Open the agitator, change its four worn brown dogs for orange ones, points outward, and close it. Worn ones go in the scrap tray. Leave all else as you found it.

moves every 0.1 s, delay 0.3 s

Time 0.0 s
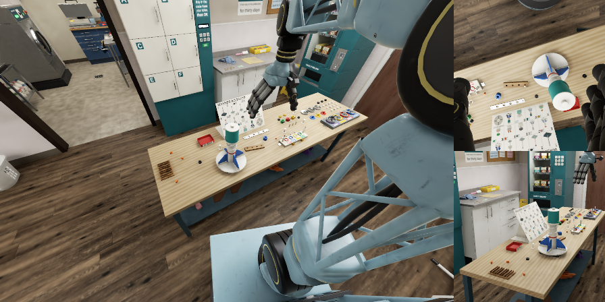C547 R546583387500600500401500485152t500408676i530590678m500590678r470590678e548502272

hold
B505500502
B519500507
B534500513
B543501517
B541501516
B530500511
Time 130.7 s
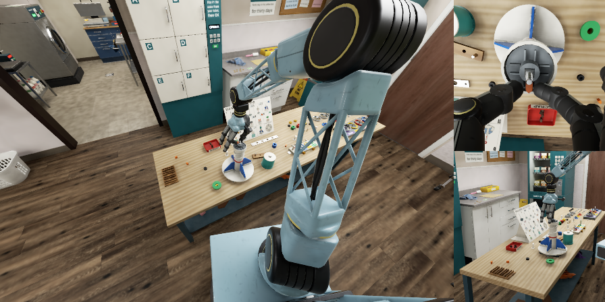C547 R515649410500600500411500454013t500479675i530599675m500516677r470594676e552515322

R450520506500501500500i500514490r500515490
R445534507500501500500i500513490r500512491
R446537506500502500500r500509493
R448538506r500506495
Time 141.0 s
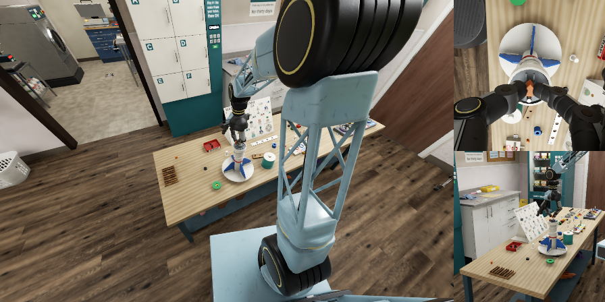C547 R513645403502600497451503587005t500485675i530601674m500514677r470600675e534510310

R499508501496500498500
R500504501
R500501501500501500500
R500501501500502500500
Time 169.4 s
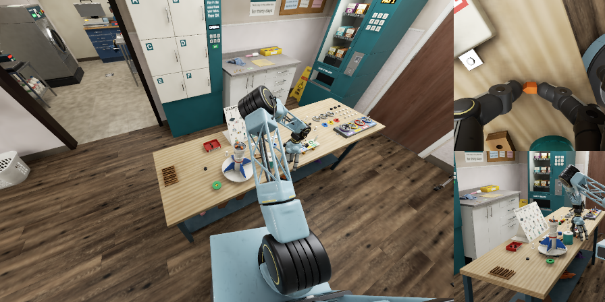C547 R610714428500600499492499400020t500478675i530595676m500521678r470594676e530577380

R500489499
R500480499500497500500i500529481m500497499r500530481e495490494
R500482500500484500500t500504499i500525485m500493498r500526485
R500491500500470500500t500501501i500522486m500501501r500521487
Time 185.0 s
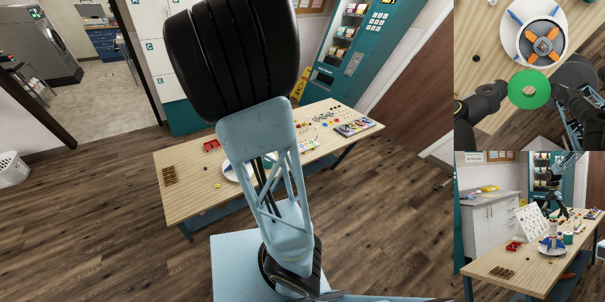C547 R510643397502600499591498458051t500461676i530596676m500536678r470595676e503514299

R503504503
hold
R501501500
R501500500
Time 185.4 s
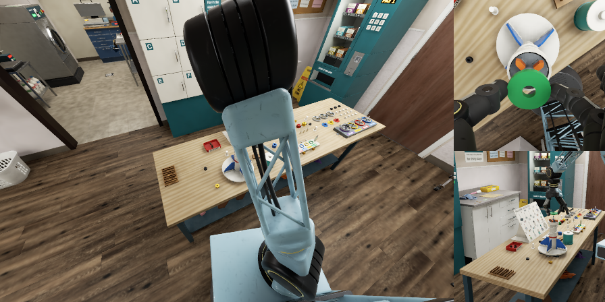C547 R518642405502600499596497472051t500461676i530595677m500536678r470595676e505516305

hold
R500501500
R500508501
R500516501
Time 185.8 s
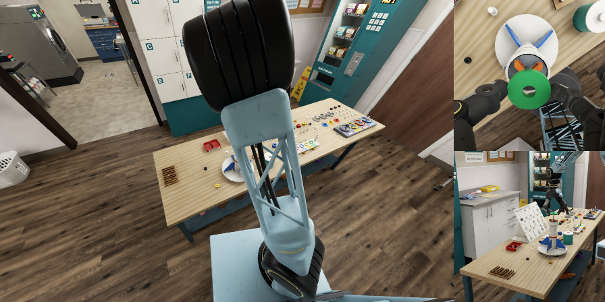C547 R519642405503600499596497472051t500461676i530595677m500536678r470595676e505516306

R500519501
R500516500
R500513500
R500510500
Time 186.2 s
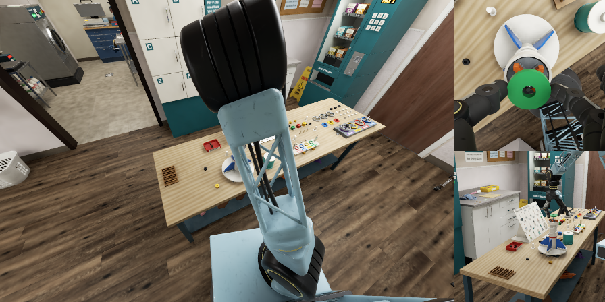C547 R519647405503600499596497472051t500461676i530595677m500536678r470595676e503517308

R500506500
hold
hold
hold
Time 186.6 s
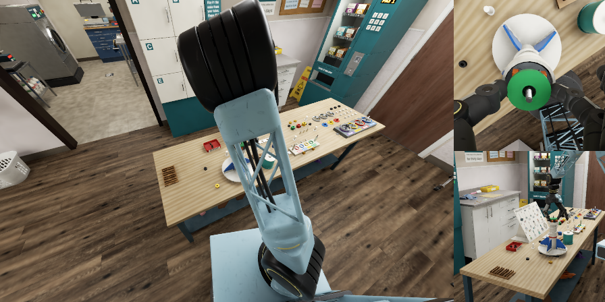C547 R519652405503600499596497472051t500461676i530595677m500536678r470595676e502519311

Rt500506499m500491498
Rt500499500m500499500
R500500500500499500500m500501500
Rt500499500
Rt500499500m500501500
Rt500499500
Rt500495500i500502499m500505500r500502499
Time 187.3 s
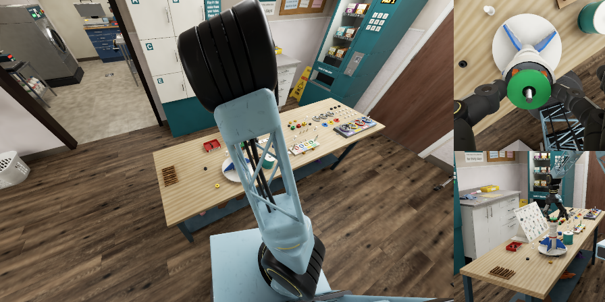C547 R519652405503600499596497473054t500459676i530595677m500537678r470595676e502519311

R500498500t500501500i500530480m500499500r500530480
R500487500t500506500m500496500
R498476497500501501500t500510500m500491500
R489472488501507501500t500502500m500497500r500508494
R479478479501512502500t500506499i500498502m500490498r500498502
R471503473500515501500t500502500i500501499m500499500r500501500e493496477
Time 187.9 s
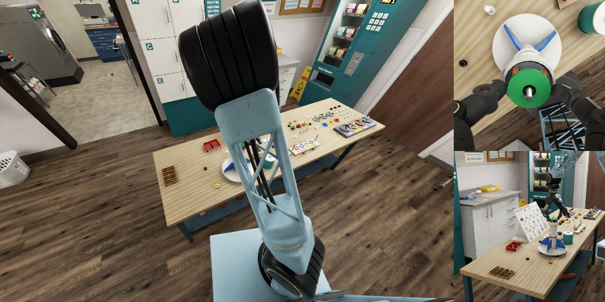C547 R519650405503600499596497473056t500459676i530616664m500538678r470616664e502518310

R469530472499517501500t500505500m500497500e479505488
R469546473499517500500t500503500i500501499m500497500r500501499
R472548474500516500500t500507499i500494505m500489498r500496503
R474548475500515500500t500501500i500501500m500499500r500501499
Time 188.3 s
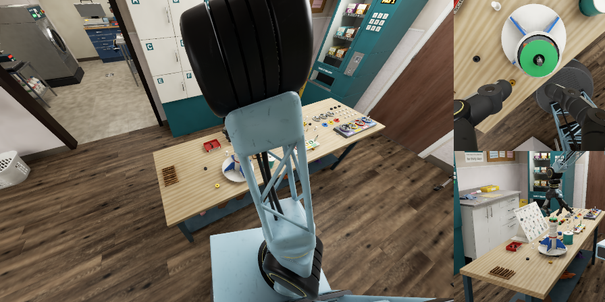C547 R511643398501600500591500459041t500465675i530623659m500530677r470623659e504514300

R474550476500514500500t500504499i500500501m500496499r500502498
R474551476500514500500t500499501i500504497m500505502
R476550477500514500500r500505496
R478551479500512501500t500498501
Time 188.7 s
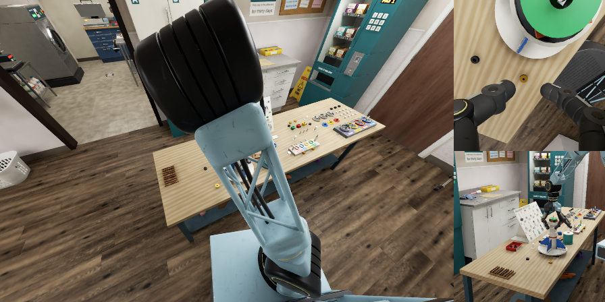C547 R500660388501600500580499440032t500469675i530622660m500525677r470620661e492519299

R480552481500511501500
R486547487500508501500
R491540491500505500500
R496531496
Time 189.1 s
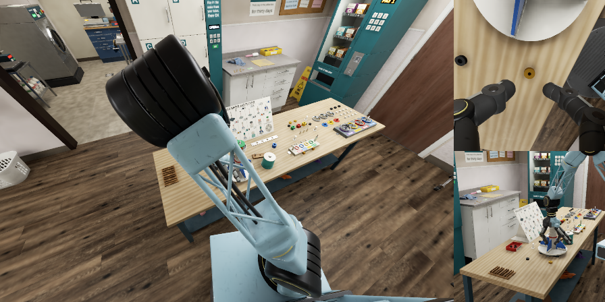C547 R488685377501600499565499424036t500469676i530625657m500529678r470623658e479528302

R498524498
R500514500
R500506500
R500501500
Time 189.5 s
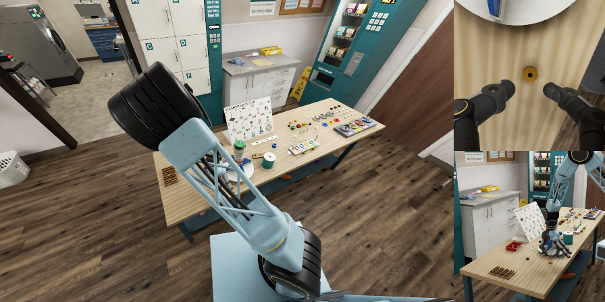C547 R484703372501600499558498418037t500469676i530625657m500529678r470625657e471537310

hold
hold
hold
R501502500500493500500
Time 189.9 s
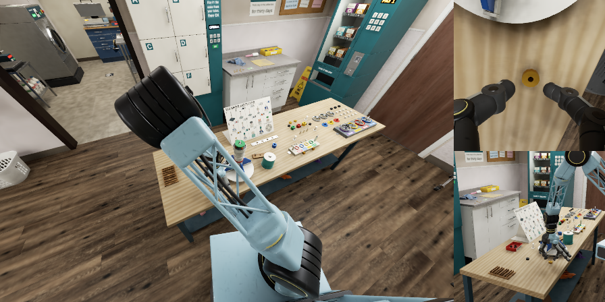C547 R484707372501600499558499418037t500469676i530625657m500529678r470625657e470539313

R503505499500487500500
R503508499500487501500
R502510499500490501500
R501513500500494500500e498507510
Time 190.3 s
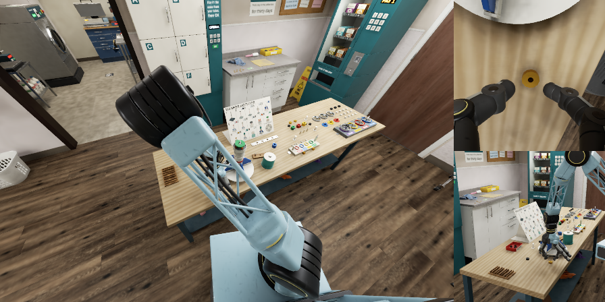C547 R484707372501600499561499421037t500469676i530625657m500529678r470625657e471539314

R501514500
R500509499
hold
hold
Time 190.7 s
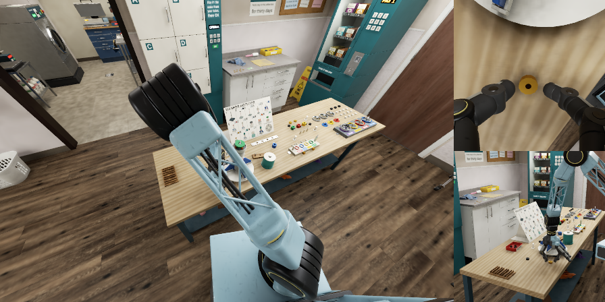C547 R485711372500600499572499430037t500469676i530625657m500529678r470625657e472540319

R500502500m500501500
Rt500502500m500498500
R500501500t500505500m500495500
hold
